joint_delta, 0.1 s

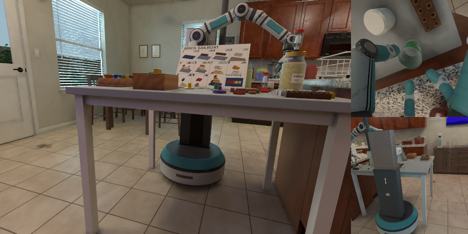R joints -89 56 71 -10 55 0, 110 655 931, 14 -4 -99, -7 100 -5, 60, tips 0 -38 146, 112 -36 129, 22 31 146, -22 31 146, -113 -37 129. Torso joints 759. Base. Camera 1585 298 888, -94 -28 -21, -30 95 3

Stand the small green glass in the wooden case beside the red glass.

R499502499501496499501t500500500i499500501m500500500r500500500l500499500 B500500500
